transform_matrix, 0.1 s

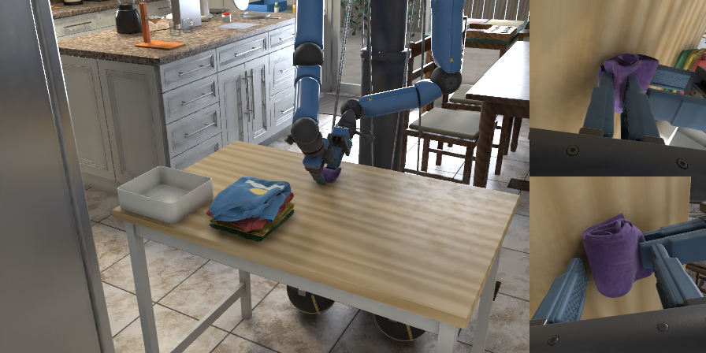R 440 -10 818, -62 2 -79, -79 3 62, 66. L 388 -5 810, 79 1 -61, 61 1 79, 13. Base. Camera 1888 572 1505, -80 -44 -41, -47 88 -3
right matrix: -0.036 -0.785 -0.618 0.440 -0.999 0.028 0.021 -0.010 0.001 0.619 -0.786 0.818; gripper: 0.066
left matrix: -0.017 0.614 0.789 0.388 1.000 0.009 0.015 -0.005 0.002 0.789 -0.615 0.810; gripper: 0.013
base: 0.000 0.000 0.000

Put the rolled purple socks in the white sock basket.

right matrix: -0.036 -0.785 -0.618 0.440 -0.999 0.028 0.021 -0.010 0.001 0.618 -0.786 0.818
left matrix: -0.008 0.627 0.779 0.385 1.000 0.003 0.008 -0.005 0.003 0.779 -0.627 0.810; gripper: 0.015
